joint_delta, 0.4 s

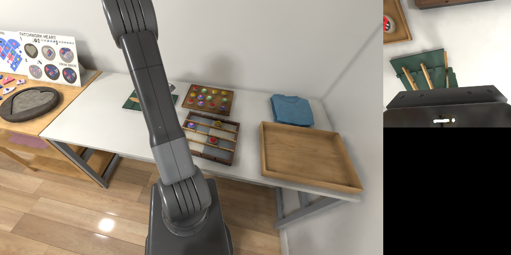R joints -17 48 81 0 51 -48, 590 98 891, 0 0 -100, -91 42 0, 5. Torso joints 476. Base. Camera -92 -6 1513, 63 -6 -77, -10 -100 0

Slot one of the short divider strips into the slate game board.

R540440611499449633495 B500500500
